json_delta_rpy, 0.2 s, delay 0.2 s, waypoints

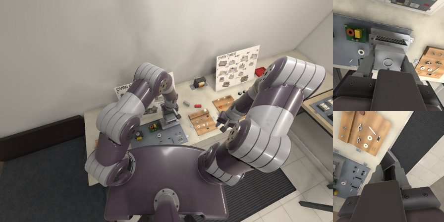R 310 -331 208, 1 0 -100, -47 -88 -1, 32. L 417 -26 143, 0 1 -100, 35 -94 -1, 64. Base. Camera 33 -2 902, 48 0 -88, -1 -100 0

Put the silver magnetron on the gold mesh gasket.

{"right": {"position": {"x": -0.2, "y": -0.2, "z": 0.0}, "rotation": {"roll": -0.1, "pitch": 0.0, "yaw": 0.0}}, "left": {"position": {"x": -0.2, "y": -0.1, "z": -2.6}, "rotation": {"roll": 0.0, "pitch": 0.0, "yaw": -0.2}, "grip": 0.57}, "base": {"forward": -0.1, "left": 0.4, "turn_left": -0.1}}
